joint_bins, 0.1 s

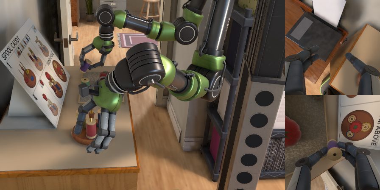R joints -17 12 95 -2 -110 -2, 596 -72 1055, 58 16 -80, 75 27 61, 23, tips 0 -19 145, 12 21 146, -12 21 147. L joints 62 5 118 48 -102 81, 387 583 1158, 35 35 -87, 71 -71 0, 67, tips 0 43 145, 12 -42 146, -12 -42 146. Torso joints 827. Base. Camera 173 1203 1629, 12 -87 -47, -99 -16 5

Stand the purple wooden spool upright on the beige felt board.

124 130 125 111 128 104 17 128 128 128 128 128 128 128 128 128 128 128 128 128 128 128 137 128 128 128 128 128 128 128 128 128 128 128 128 128
